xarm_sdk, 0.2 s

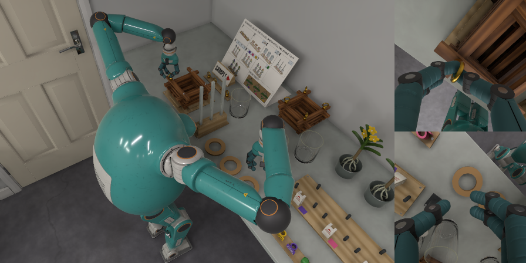R 305 -313 206, -1 -1 -100, -70 71 0, 25, tips 0 -22 146, 12 21 147, -12 20 146. L 308 388 137, 0 0 -100, 63 -78 0, 1, tips 0 -1 142, 12 -7 143, -12 -31 146. Base. Camera -232 -705 1178, 34 53 -78, 85 -53 1
right.set_servo_cartesian([305.5, -313.1, 205.8, -179.9, -0.6, -135.5])
right.set_gripper_position(172)
right.move_thumb(0.0, -21.9, 145.7)
right.move_index(11.5, 21.0, 146.7)
right.move_middle(-11.5, 20.4, 146.2)
left.set_servo_cartesian([308.2, 388.2, 137.4, -179.9, -0.1, 39.1])
left.set_gripper_position(8)
left.move_thumb(0.0, -0.7, 142.0)
left.move_index(11.5, -7.1, 143.0)
left.move_middle(-11.5, -30.8, 146.3)
base.move(0.0, 0.0, 0.0)

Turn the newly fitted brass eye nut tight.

right.set_servo_cartesian([305.0, -312.7, 206.0, -179.8, -0.7, -135.5])
right.set_gripper_position(170)
right.move_thumb(0.0, -21.3, 145.7)
right.move_index(11.5, 20.5, 146.6)
right.move_middle(-11.5, 20.5, 146.2)
left.set_servo_cartesian([306.1, 392.8, 136.4, -179.9, -0.1, 11.1])
left.set_gripper_position(0)
left.move_thumb(0.0, -16.0, 131.6)
left.move_index(11.5, 2.7, 138.4)
left.move_middle(-11.5, -30.3, 146.2)
base.move(0.0, 0.1, 0.0)
